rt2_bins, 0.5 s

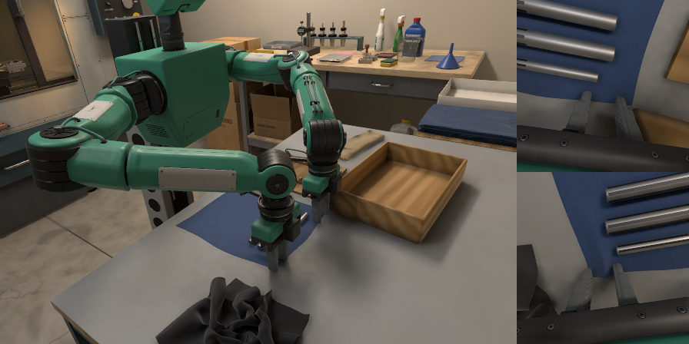R 612 -406 14, 0 0 -100, 11 99 0, 27. L 637 -214 14, 0 -1 -100, 10 99 -1, 31. Base. Camera 858 -877 514, -45 76 -48, 88 48 -6

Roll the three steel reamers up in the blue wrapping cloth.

0 128 133 129 128 129 128 222 128 123 128 129 128 128 224 128 128 128
